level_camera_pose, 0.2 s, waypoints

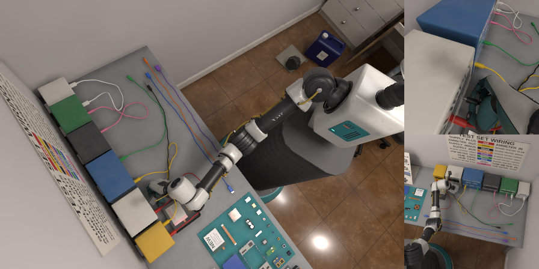R 3 1086 50, -13 84 -52, -54 38 75, 1, tips 15 35 105, 19 58 107, 6 45 63, -10 43 55, -22 42 50. Base. Camera 1118, 18 94 30, 98 -18 0
R501772262487584448446538575001t500500500i500500500m500500500r500500500l500500500 B500500500

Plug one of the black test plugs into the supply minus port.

R498771260487584447446538575000t506516492i502484490l501499501
